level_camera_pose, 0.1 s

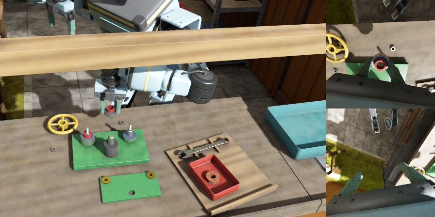R -335 725 1349, 0 100 0, 78 0 -63, 110. L -110 889 1061, -1 100 0, 100 1 1, 45. Base. Camera 1848, 6 63 77, 100 -10 0
R416681587500600500578500437110 L472722515499600500600501501045 B500500500

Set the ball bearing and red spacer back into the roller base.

L482714506499600500600501501035
